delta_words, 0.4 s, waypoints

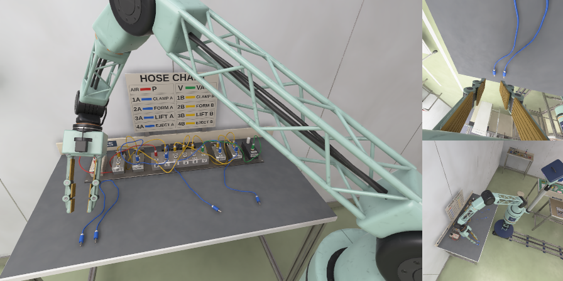R -397 609 494, 2 75 -66, 98 13 18, 45. Base. Camera 721, 3 56 83, 100 -5 0

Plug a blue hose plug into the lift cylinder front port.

R left 9 down 53 near 27 tipnear 7 ccw 7 tipright 9
